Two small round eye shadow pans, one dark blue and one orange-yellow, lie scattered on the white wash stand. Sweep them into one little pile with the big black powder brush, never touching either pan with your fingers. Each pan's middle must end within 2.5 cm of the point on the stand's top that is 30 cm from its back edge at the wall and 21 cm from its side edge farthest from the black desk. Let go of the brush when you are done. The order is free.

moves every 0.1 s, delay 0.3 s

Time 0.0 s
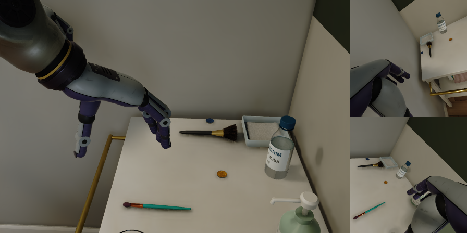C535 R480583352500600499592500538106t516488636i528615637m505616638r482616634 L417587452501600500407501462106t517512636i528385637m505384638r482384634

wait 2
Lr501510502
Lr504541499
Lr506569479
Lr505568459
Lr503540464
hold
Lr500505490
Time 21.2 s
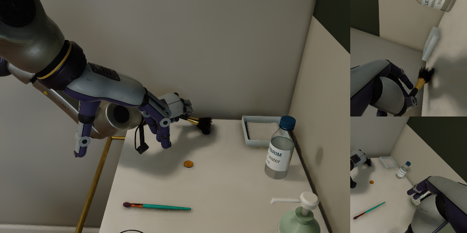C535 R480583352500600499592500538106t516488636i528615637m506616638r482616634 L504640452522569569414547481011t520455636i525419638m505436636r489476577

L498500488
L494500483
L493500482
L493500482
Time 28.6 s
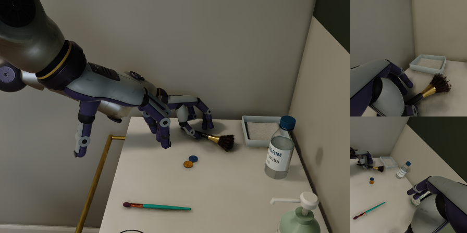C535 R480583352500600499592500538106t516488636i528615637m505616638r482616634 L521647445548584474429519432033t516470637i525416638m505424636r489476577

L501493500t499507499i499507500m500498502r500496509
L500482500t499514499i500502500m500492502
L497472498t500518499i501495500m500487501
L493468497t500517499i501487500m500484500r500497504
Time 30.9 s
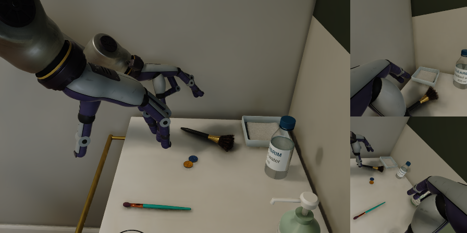C535 R480583352500600499592500538106t516488636i528615637m505616638r482616634 L506619437548584474430519432106t516513636i528385637m506384638r489469588

done
